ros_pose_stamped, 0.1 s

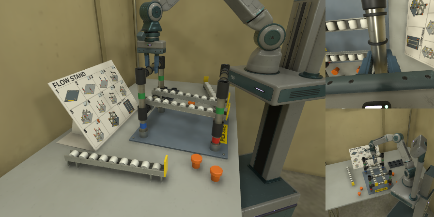R 616 -23 1017, 1 0 -100, 83 -56 1, 27. Base. Camera 801 784 1227, -25 -87 -43, -96 28 0
pose: {position: {x: 0.6158, y: -0.0225, z: 1.0171}, orientation: {x: 0.882, y: 0.471, z: 0.003, w: 0.001}}
gripper: {position: 0.0274}
base: {forward: 0.0000, left: 0.0000, turn_left: 0.000}

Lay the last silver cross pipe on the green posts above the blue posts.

pose: {position: {x: 0.6157, y: -0.0228, z: 1.0139}, orientation: {x: 0.882, y: 0.471, z: 0.003, w: 0.000}}
gripper: {position: 0.0002}
